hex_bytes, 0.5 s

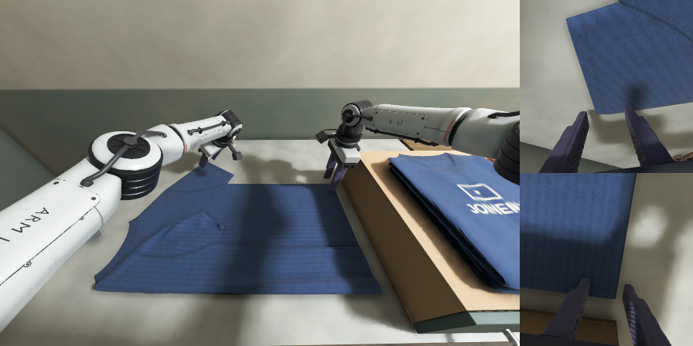R 258 458 445, 0 100 0, -1 0 100, 48. L -216 452 560, -49 81 33, -56 0 -83, 52. Base. Head 0 43. Camera 1290, 0 68 73, 100 0 0

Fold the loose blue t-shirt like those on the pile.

7F47FE8F2800800800A0088C7FD8C0800800800981800800800800800
